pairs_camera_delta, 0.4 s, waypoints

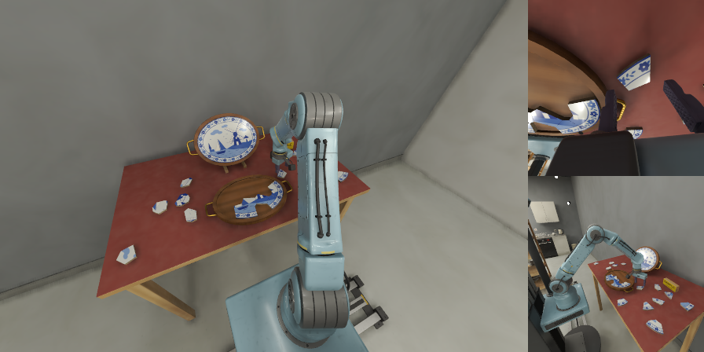R 68 -28 853, 0 72 69, 71 -49 51, 60. Base. Camera 626, 0 -72 -69

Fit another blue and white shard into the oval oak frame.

position x=+1 y=+23 z=+23 rotation rx=+0.0 ry=+0.8 rz=+0.1 | base forward=+0 left=+0 turn_left=+0.0
